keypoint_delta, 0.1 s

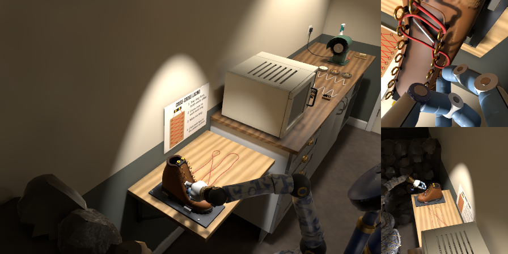R 43 1088 1154, -44 53 72, -84 4 -54, 11, tips 0 27 99, 7 1 146, -6 2 144. Base. Camera 2038, 3 54 84, 100 -5 0

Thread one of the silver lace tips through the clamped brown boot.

R493504493510502502514493514t500500500i497500499m502500499 B500500500
